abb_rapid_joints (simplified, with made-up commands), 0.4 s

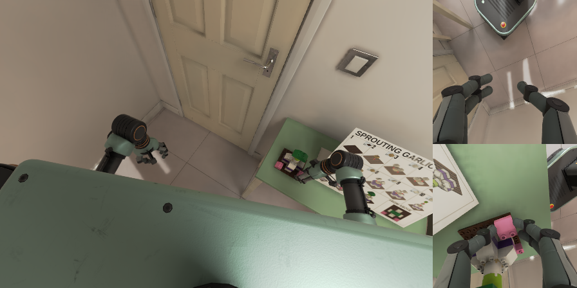R joints -4 24 87 34 -81 -143, 400 -346 791, 5 17 -98, -77 63 7, 30, tips 0 -22 146, 12 21 148, -12 30 146. L joints -18 25 124 25 -103 -34, 317 309 908, 0 0 -100, -67 74 0, 42, tips 0 30 146, 12 -29 147, -12 -28 146. Torso joints 831. Base. Camera 112 11 1571, 43 8 -90, 19 -98 0
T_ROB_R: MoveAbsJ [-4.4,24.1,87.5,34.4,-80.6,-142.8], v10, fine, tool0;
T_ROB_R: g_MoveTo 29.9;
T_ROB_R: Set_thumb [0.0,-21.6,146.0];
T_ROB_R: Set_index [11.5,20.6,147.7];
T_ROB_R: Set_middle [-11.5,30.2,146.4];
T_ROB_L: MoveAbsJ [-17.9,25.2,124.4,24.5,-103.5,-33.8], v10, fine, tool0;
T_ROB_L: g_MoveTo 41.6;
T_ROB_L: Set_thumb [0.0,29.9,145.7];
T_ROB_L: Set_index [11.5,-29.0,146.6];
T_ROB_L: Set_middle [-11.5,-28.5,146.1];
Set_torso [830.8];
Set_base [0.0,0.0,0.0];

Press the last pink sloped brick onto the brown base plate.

T_ROB_R: MoveAbsJ [-4.1,22.1,84.9,32.8,-78.1,-143.0], v50, fine, tool0;
T_ROB_R: g_MoveTo 15.3;
T_ROB_R: Set_thumb [0.0,-13.4,143.7];
T_ROB_R: Set_index [11.5,6.5,143.4];
T_ROB_R: Set_middle [-11.5,30.0,146.3];
T_ROB_L: Set_thumb [0.0,29.3,145.8];
T_ROB_L: Set_index [11.5,-29.4,146.6];
T_ROB_L: Set_middle [-11.5,-28.6,146.0];
Set_base [0.0,-0.1,0.0];
